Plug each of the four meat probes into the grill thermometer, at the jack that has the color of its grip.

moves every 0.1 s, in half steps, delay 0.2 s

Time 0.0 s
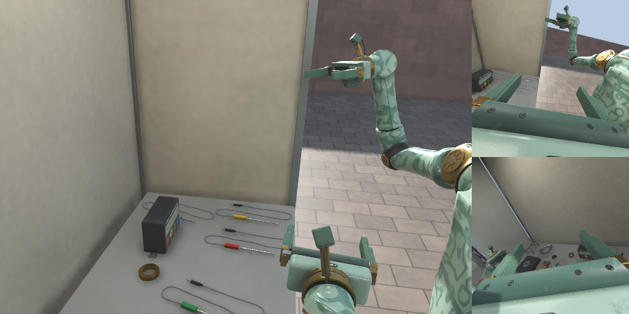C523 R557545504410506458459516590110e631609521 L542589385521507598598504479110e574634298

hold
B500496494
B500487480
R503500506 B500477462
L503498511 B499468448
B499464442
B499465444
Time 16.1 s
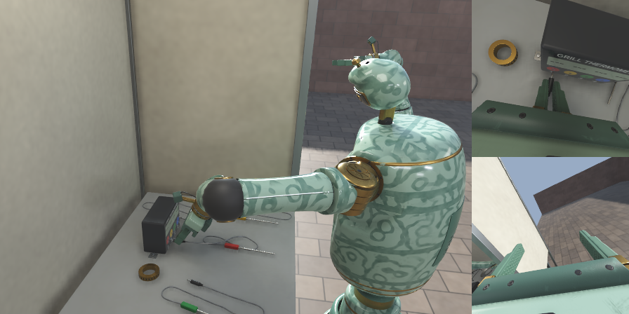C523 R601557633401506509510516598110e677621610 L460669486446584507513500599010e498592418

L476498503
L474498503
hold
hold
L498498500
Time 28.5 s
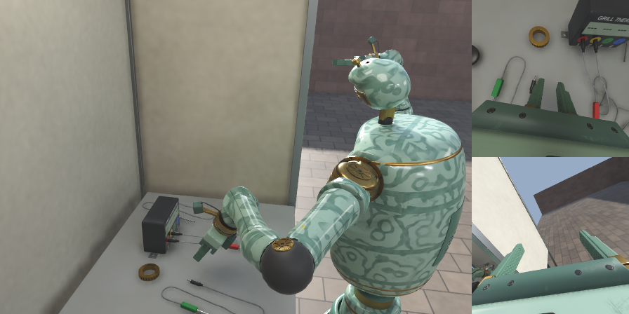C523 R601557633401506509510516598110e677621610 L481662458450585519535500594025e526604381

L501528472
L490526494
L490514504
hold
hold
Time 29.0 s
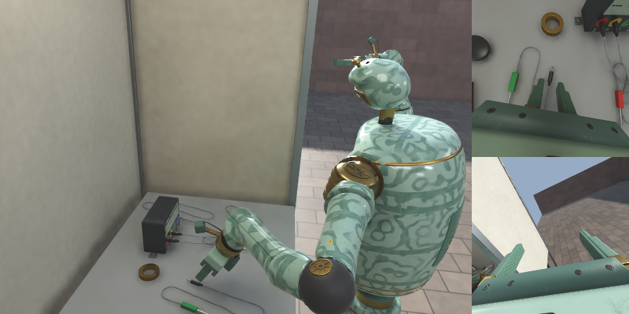C523 R601557633401506509510516598110e677621610 L482668448452585522541500591025e542607373

hold
hold
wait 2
L498508502
L492518506
L486530507
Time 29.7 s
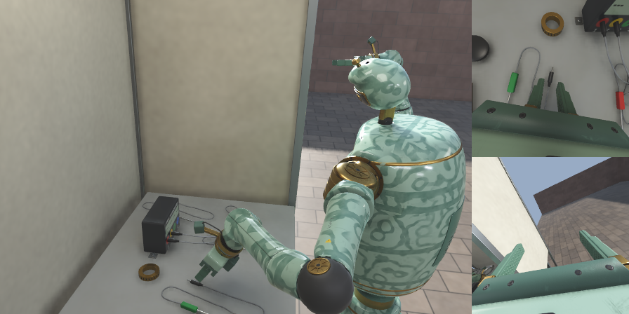C523 R601557633401506509510516598110e677621610 L482668448452585522541500591025e541607374

L482534509e465490515
L486528507e469486513
L492518504e482490507
L496510502e488492506
L498506502e492496504
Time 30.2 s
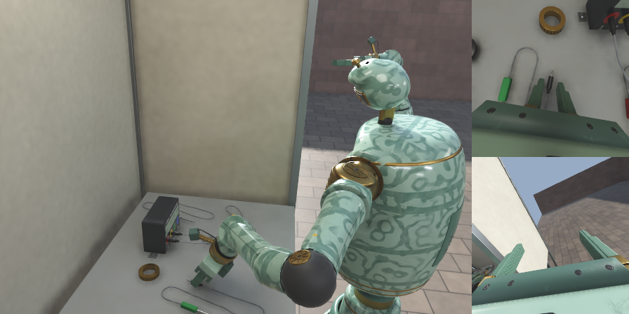C523 R601557633401506509510516598110e677621610 L478676450452585522541500591025e534605377

Le496498502
hold
hold
L500498500500500500475
hold
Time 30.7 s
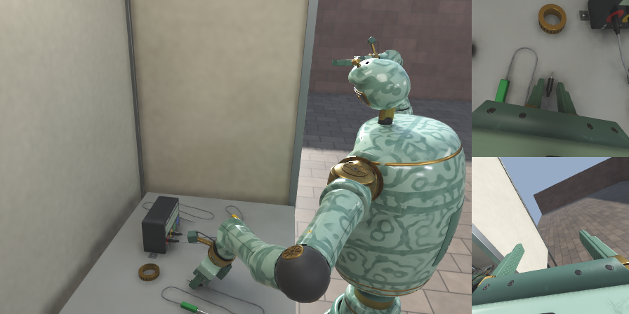C523 R601557633401506509510516598110e677621610 L478677451452585521541500591025e532604378

hold
hold
hold
hold
L500484500
L500466502
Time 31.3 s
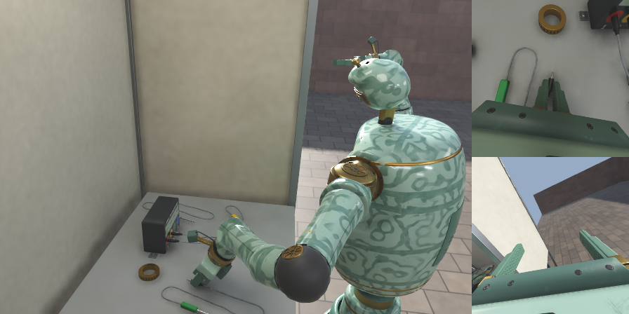C523 R601557633401506509510516598110e677621610 L478677451452585521541500591010e532604378

L499444514500498500500
L499434532500494500500
L496452564500490500500
L490478594500486502500
L490494608500482500500
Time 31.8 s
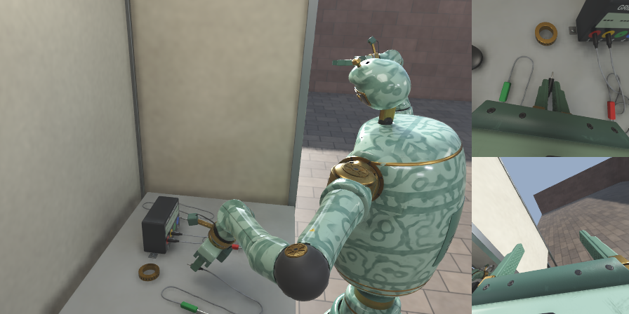C523 R601557633401506509510516598110e677621610 L477664458451585520537500593010e527603380

L492498610500482500500
L494498610500484500500
L494496608500484500500e423480629
L492498606500484500500
L488500600500484502500
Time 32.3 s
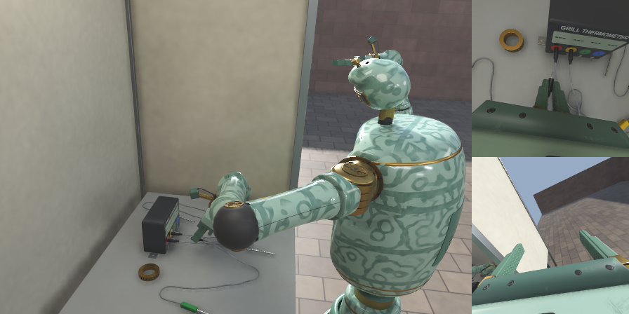C523 R601557633401506509510516598110e677621610 L475664484449585512523500597010e504599404

L477518571502490500500
L467532537502496500500
L463528513
L470514505
L484504501
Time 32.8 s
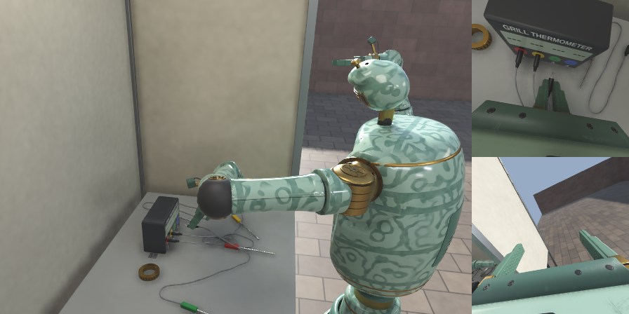C523 R601557633401506509510516598110e677621611 L467668503448585507513500599010e493600431

hold
hold
hold
L500500498
hold
hold
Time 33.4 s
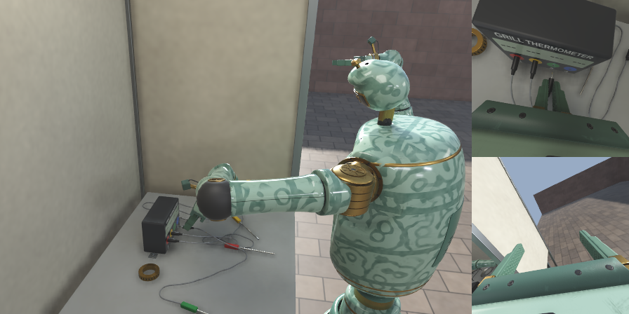C523 R601557633401506509510516598110e677621611 L465669504448585507513500599010e493601431

L492498498e504494504
L482500499500498500500e502490504
L482500499e500494504
L484502499e500504500
L480496503
L480498501
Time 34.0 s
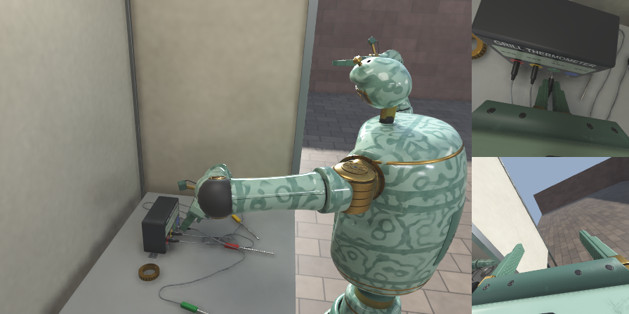C523 R601557633401506509510516598110e677620610 L461669504448585507513500599010e494600432

L476498501
L476498503
L478498501
hold
L496498498
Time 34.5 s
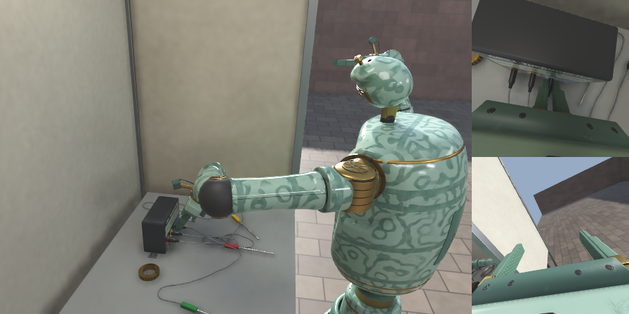C523 R601557633401506509510516598110e677620610 L458669504449586507513500599010e494600432

L502498498
L504498498
hold
hold
L504498498500500500512
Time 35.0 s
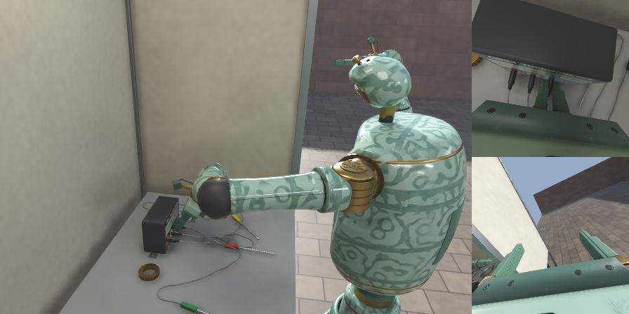C523 R601557633401506509510516598110e677620610 L458669504448585507513500599010e494600432

hold
hold
hold
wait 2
L508486498
L518470499500500500503
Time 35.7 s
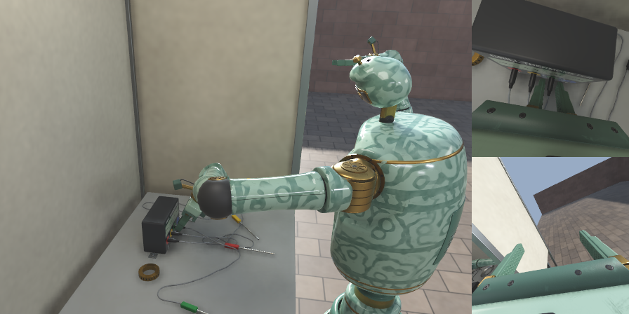C523 R601557633401506509510516598110e677620610 L459669504448585507513500599022e494600432

L532452511500502502500
L541446530500504502500
L540462564500510504500
L532486595502514504500
L516502611502516506500
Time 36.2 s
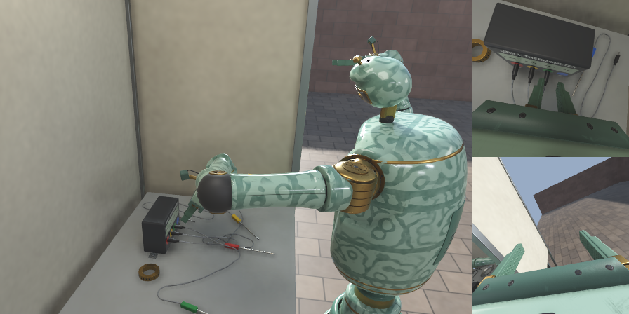C523 R601557633401506509510516598110e677620610 L466659509447584508515500599025e493595436

L500506610502518506500
L476510605502518506500e507512582
L452512596504518506503
L435516588504516506500
L429520579504514506500
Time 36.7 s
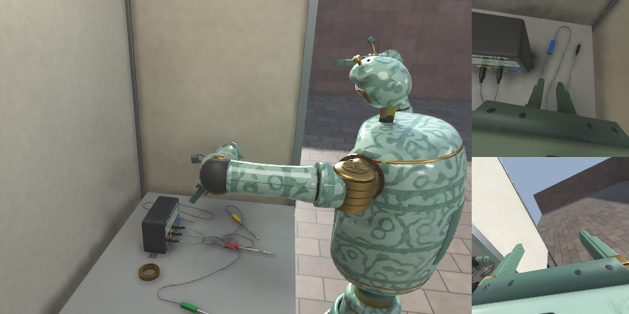C523 R601557633401506509510516598110e677620610 L466660534445582516529500596025e493597456

L431522567502512506500
L440524554502510504500
L457526532
L473526515
L486516503502502502500
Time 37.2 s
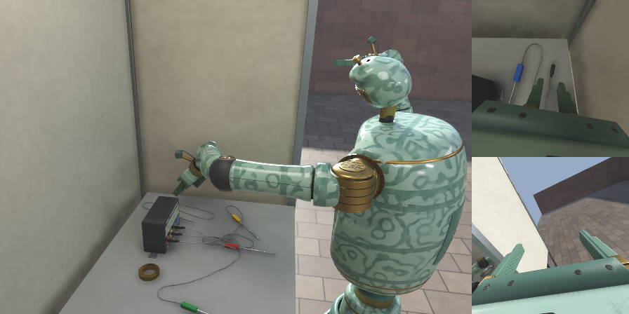C523 R601557633401506509510516598110e677620610 L448666556444579524540501592028e499607475

hold
hold
hold
hold
hold
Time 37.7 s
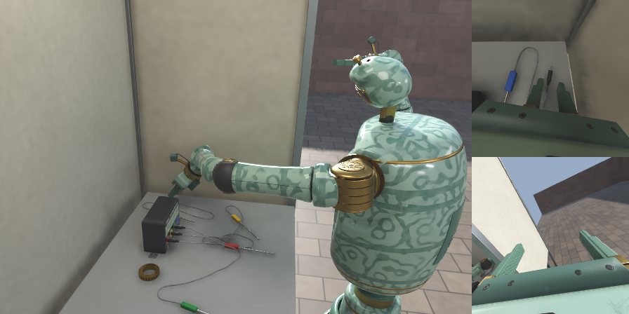C523 R601557633401506509510516598110e677620610 L445669557444579525541500591028e500609476

hold
L490510504
L480522507
L476528509
L478528509
L486520505
L494510502
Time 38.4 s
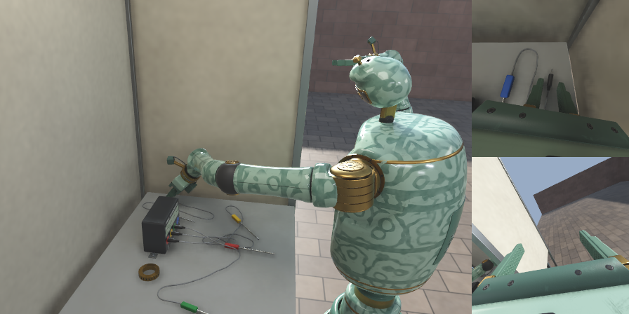C523 R601557633401506509510516598110e677620610 L441674558444579525541500591028e503614482

hold
hold
L500498500500500500472
hold
hold
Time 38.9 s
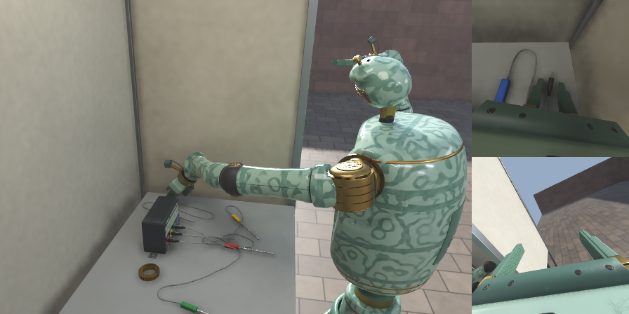C523 R601557633401506509510516598110e677620610 L439676559444579525541500591028e504615483

hold
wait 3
L500484500
L502466498
L510444490500498500500
L523434481500496500500
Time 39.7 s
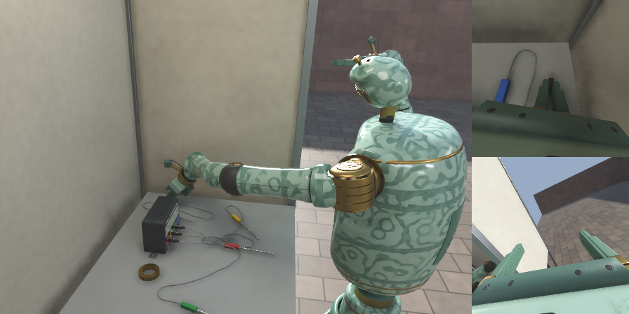C523 R601557633401506509510516598110e677620610 L439674559444579525541500591009e503613482

L550450460500494500500
L572478441500492500500
L585496431500490498500
L587500429498490498500
L587500431498490500500e488464453
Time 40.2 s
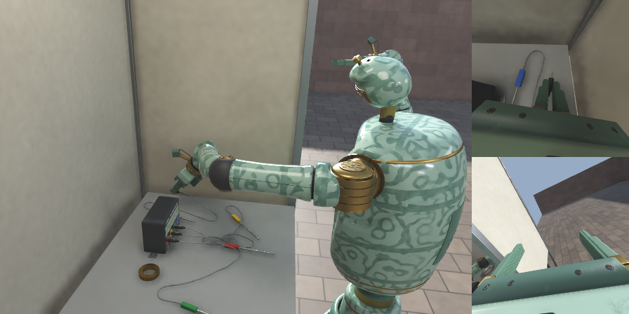C523 R601557633401506509510516598110e677621610 L452663549442578523536500593009e495603466

L583500429498488498500e491456462
L571500417498486498500e494464458
L554500406498484498500
L526502397498480498500
L500508398498476498500
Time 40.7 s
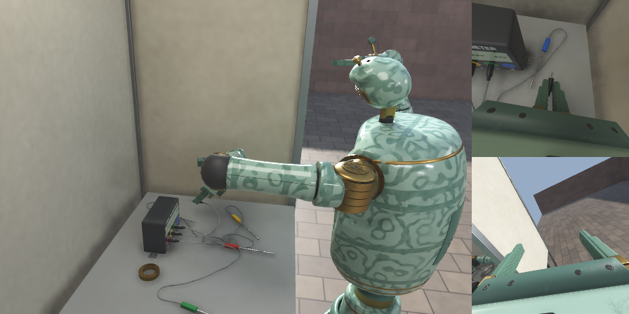C523 R601557633401506509510516598110e677620610 L472663532440578518528500596009e493595455

L477522431498482500500
L463536469
L464530491500498500500
L472514499
L484502499
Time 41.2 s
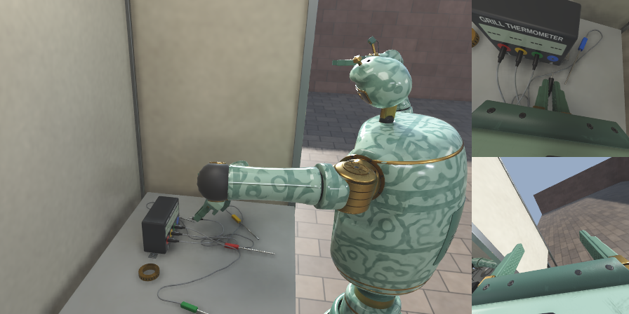C523 R601557633401506509510516598110e677620610 L471667512439579508514500599009e492596442

hold
L500500500
hold
hold
hold
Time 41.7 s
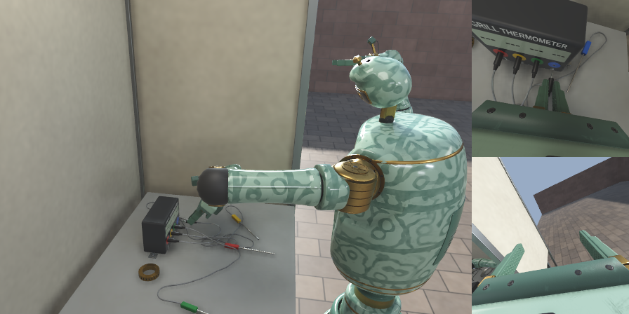C523 R601557633401506509510516598110e677620610 L467669512439579509513500599009e493598441

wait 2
L492498502
L484496503
L482498503500498500500
L482498501
L482498503
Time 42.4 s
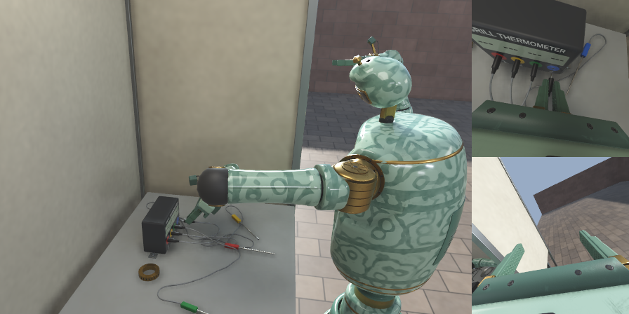C523 R601557633401506509510516598110e677620610 L465669513439579508513500599009e493598442

L478498503
L476498503
L474498503
hold
hold
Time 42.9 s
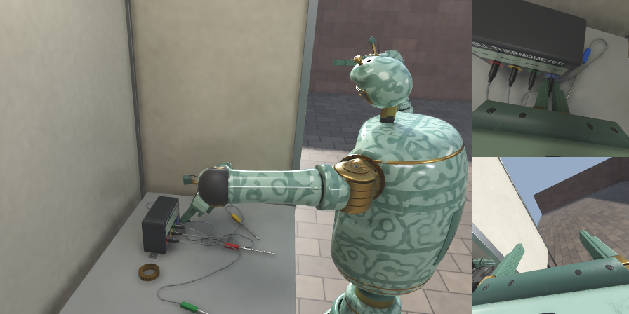C523 R602557633401506509510516598110e677620610 L461669513440580508513500599009e493599442

L494498500
L504498498
L506498498
hold
hold
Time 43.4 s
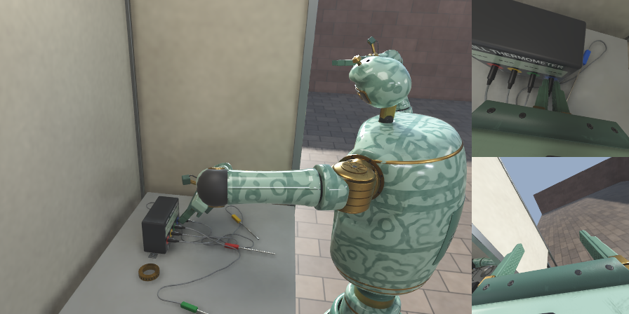C523 R601557633401506509510516598110e677620610 L460669513439579508513500599009e492599442

L504498498500500500513
hold
hold
L502498500
L502498500
L510488498e500486502
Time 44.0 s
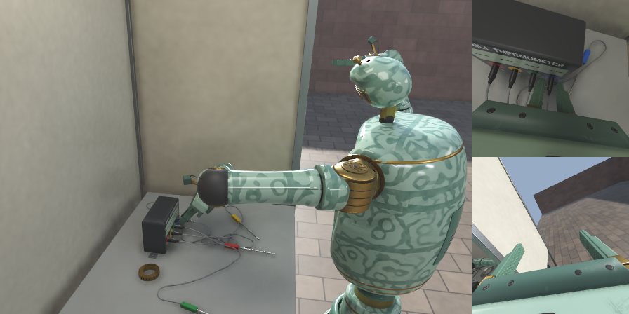C523 R601557633401506509510516598110e677620610 L460669513438578508513500599022e492599442

L520474497500500500506
L536454495
L552438492500500500516
L566428491
L574428489498500500509
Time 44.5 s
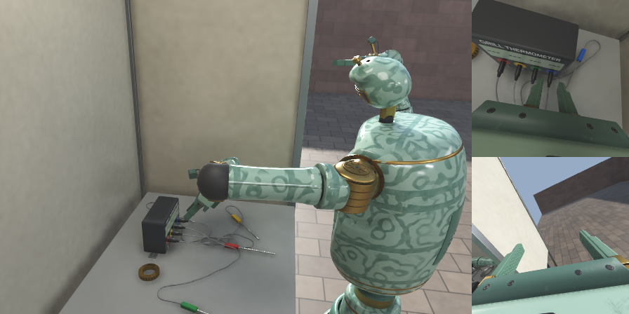C523 R601557633401506509510516598110e677620610 L466662512438578508513499599038e493594441

L574432489
L566440491498498498503
L550454492
L532470495
L516486497500500500500
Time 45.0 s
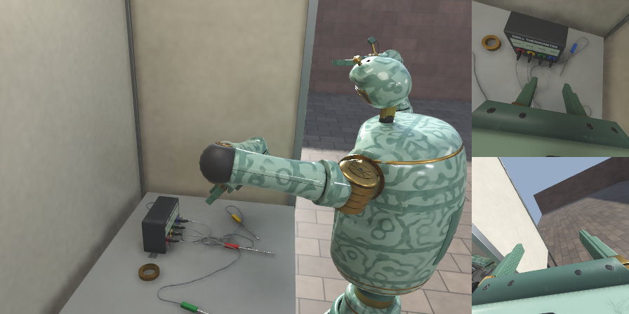C523 R601557633401506509510516598110e677621610 L485644510439579508513500599050e494583440

hold
hold
hold
hold
hold
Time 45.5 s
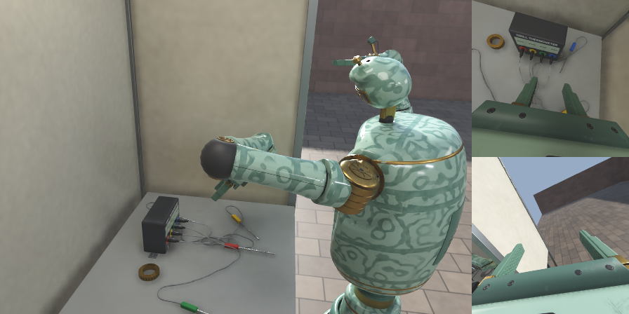C523 R601557633401506509510516598110e677620610 L488641509439579508513500599050e495580441

hold
L500498500
hold
hold
hold
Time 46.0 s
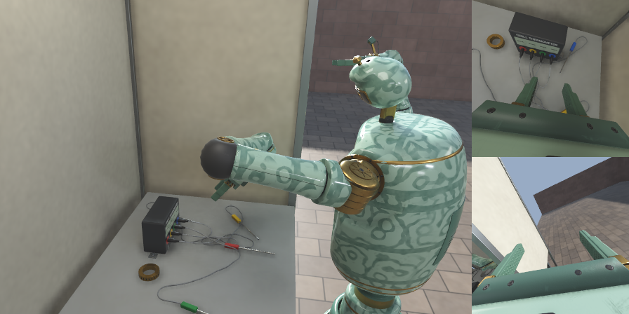C523 R601557633401506509510516598110e677620610 L488641510439579508513500599050e495580441

done
